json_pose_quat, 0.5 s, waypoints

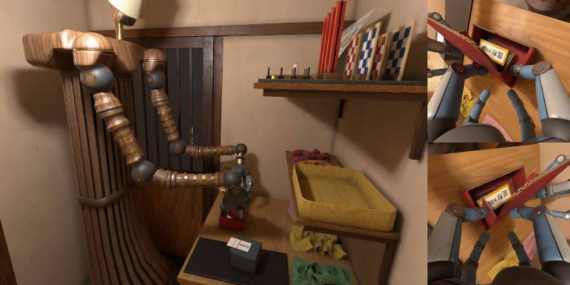R 659 39 952, 0 56 -83, 87 40 28, 71, tips 0 -46 179, 44 2 179, 0 44 179, -45 0 179. L 645 219 952, 9 -56 -82, -92 27 -28, 71, tips 0 46 179, 44 -2 179, 0 -44 179, -45 0 179. Base. Camera 815 -1073 1624, -25 93 -26, 97 26 2
{"right": {"position": [0.659, 0.039, 0.952], "rotation": [0.148, -0.483, -0.825, -0.255], "gripper": 0.071, "thumb": [0.000, -0.046, 0.179], "index": [0.044, 0.002, 0.179], "middle": [0.000, 0.044, 0.179], "ring": [-0.045, 0.000, 0.179]}, "left": {"position": [0.645, 0.219, 0.952], "rotation": [0.129, 0.542, -0.786, 0.266], "gripper": 0.071, "thumb": [0.000, 0.046, 0.179], "index": [0.044, -0.002, 0.179], "middle": [0.000, -0.044, 0.179], "ring": [-0.045, 0.000, 0.179]}, "base": [0.000, 0.000, 0.000]}

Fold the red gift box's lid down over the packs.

{"right": {"position": [0.640, 0.029, 0.929], "rotation": [0.127, -0.396, -0.864, -0.284], "gripper": 0.069, "thumb": [0.000, -0.044, 0.179], "index": [0.045, -0.002, 0.180]}, "left": {"position": [0.625, 0.226, 0.929], "rotation": [0.108, 0.456, -0.833, 0.295], "gripper": 0.069, "thumb": [0.000, 0.044, 0.179], "index": [0.046, 0.002, 0.179], "ring": [-0.044, 0.000, 0.179]}}
